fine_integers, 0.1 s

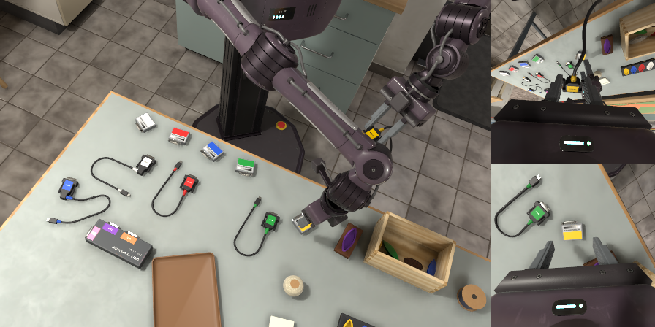R 588 -49 902, -17 -6 -98, -30 95 0, 70. L 482 100 1071, 16 -50 -85, 95 30 0, 37. Camera 926 -417 1895, -45 21 -87, 26 96 10
58751,-4872,90157,4494,-29276,471,7005,48219,10047,107090,15697,21391,-4450,3680

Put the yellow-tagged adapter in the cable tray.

58182,-5259,87386,4498,-29178,411,7005,48232,9999,107052,15703,21392,-4448,0
